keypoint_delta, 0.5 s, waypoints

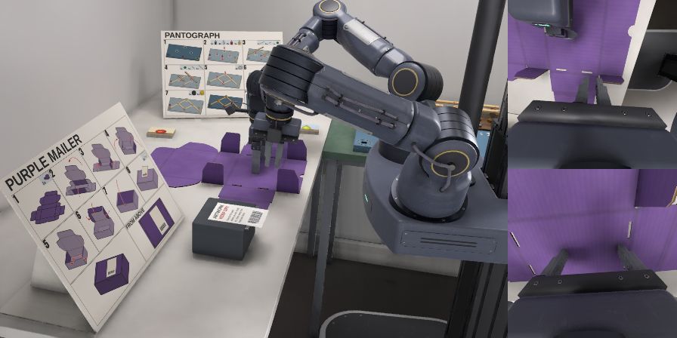R 41 663 1478, -1 100 0, 18 0 98, 96. L 71 596 1335, -6 99 11, 98 8 -18, 13. Base. Camera 677, 2 42 91, 100 -4 0

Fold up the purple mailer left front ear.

R501511500500499499501500499 L522488493569512477407489507 B500500500
